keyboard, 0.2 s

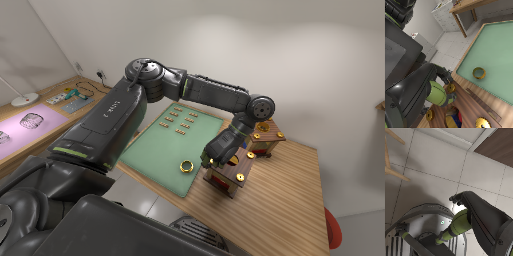R 267 979 -258, -37 77 52, 51 64 -57, 96, tips 15 -12 123, 21 106 124, 4 106 125, -13 107 122, -28 104 102. L 72 407 218, -1 100 0, 83 1 55, 30, tips 15 -25 124, 24 -70 125, 6 -69 125, -10 -40 61, -22 -40 56. Base. Head 19 48. Camera 1423, 0 74 67, 100 0 0

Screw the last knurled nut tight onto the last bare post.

L> f1 q13 little 0 0 2
